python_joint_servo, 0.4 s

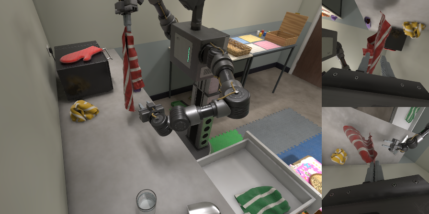R joints 149 -5 -114 62 -52 64 -24, 505 89 1458, 13 40 -91, -48 83 30, 2. L joints 87 68 -101 92 -14 63 65, 520 302 1151, 0 -98 -18, 100 0 0, 32. Torso joints 807. Camera 766 1016 1739, -33 -70 -63, -90 43 0
right.servo_j([2.593, -0.095, -1.993, 1.078, -0.902, 1.123, -0.412])
right.gripper.move(0.002)
left.servo_j([1.524, 1.189, -1.756, 1.609, -0.252, 1.102, 1.127])
left.gripper.move(0.032)
torso.move(0.807)

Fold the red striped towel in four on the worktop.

right.servo_j([2.607, -0.079, -1.997, 1.121, -0.850, 1.097, -0.500])
right.gripper.move(0.000)
